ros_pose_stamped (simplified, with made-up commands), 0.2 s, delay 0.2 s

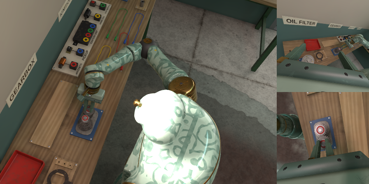R 411 -129 111, -4 29 -96, 99 15 1, 16. L 293 354 373, 73 -49 -47, -44 -87 23, 110. Base. Camera 94 458 1378, 10 -52 -85, -91 -40 14
right_pose: {position: {x: 0.4106, y: -0.1289, z: 0.1114}, orientation: {x: -0.646, y: -0.749, z: -0.099, w: 0.109}}
right_gripper: {position: 0.0159}
left_pose: {position: {x: 0.2933, y: 0.3537, z: 0.3727}, orientation: {x: 0.847, y: -0.139, z: 0.466, w: 0.215}}
left_gripper: {position: 0.1100}
base: {forward: 0.0000, left: 0.0000, turn_left: 0.000}

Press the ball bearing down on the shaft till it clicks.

right_pose: {position: {x: 0.4108, y: -0.1288, z: 0.1046}, orientation: {x: -0.647, y: -0.749, z: -0.096, w: 0.111}}
left_pose: {position: {x: 0.2948, y: 0.3535, z: 0.3724}, orientation: {x: 0.847, y: -0.139, z: 0.465, w: 0.215}}
base: {forward: 0.0000, left: -0.0002, turn_left: 0.000}
